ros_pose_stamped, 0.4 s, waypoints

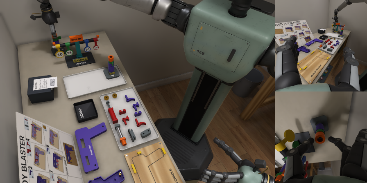R 292 -885 135, -5 0 -100, -55 -83 2, 40, tips 0 -29 145, 23 100 131, 0 28 146, -23 103 129. L 464 191 242, 13 -99 -7, -99 -13 -10, 126, tips 0 76 145, 23 -74 147, 0 -74 147, -23 -74 147. Base. Camera 873 137 893, -55 -36 -75, -62 78 7
right_pose: {position: {x: 0.2918, y: -0.8847, z: 0.1353}, orientation: {x: 0.957, y: -0.288, z: -0.024, w: 0.006}}
right_gripper: {position: 0.0398}
right_thumb: {thumb_x: 0.0000, thumb_y: -0.0294, thumb_z: 0.1446}
right_index: {index_x: 0.0230, index_y: 0.1003, index_z: 0.1313}
right_middle: {middle_x: 0.0000, middle_y: 0.0281, middle_z: 0.1461}
right_ring: {ring_x: -0.0230, ring_y: 0.1027, ring_z: 0.1292}
left_pose: {position: {x: 0.4638, y: 0.1911, z: 0.2423}, orientation: {x: 0.526, y: -0.509, z: 0.536, w: 0.421}}
left_gripper: {position: 0.1261}
left_thumb: {thumb_x: 0.0000, thumb_y: 0.0757, thumb_z: 0.1449}
left_index: {index_x: 0.0230, index_y: -0.0741, index_z: 0.1465}
left_middle: {middle_x: 0.0000, middle_y: -0.0741, middle_z: 0.1465}
left_ring: {ring_x: -0.0230, ring_y: -0.0741, ring_z: 0.1465}
base: {forward: 0.0000, left: 0.0000, turn_left: 0.000}

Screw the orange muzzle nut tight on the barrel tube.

right_pose: {position: {x: 0.2936, y: -0.8843, z: 0.1359}, orientation: {x: 0.995, y: -0.100, z: -0.024, w: -0.001}}
right_gripper: {position: 0.0404}
right_thumb: {thumb_x: 0.0000, thumb_y: -0.0293, thumb_z: 0.1447}
right_index: {index_x: 0.0230, index_y: 0.1033, index_z: 0.1283}
right_middle: {middle_x: 0.0000, middle_y: 0.0289, middle_z: 0.1468}
right_ring: {ring_x: -0.0230, ring_y: 0.1016, ring_z: 0.1296}
left_pose: {position: {x: 0.4641, y: 0.1914, z: 0.2423}, orientation: {x: 0.525, y: -0.509, z: 0.536, w: 0.421}}
base: {forward: 0.0001, left: -0.0002, turn_left: 0.000}
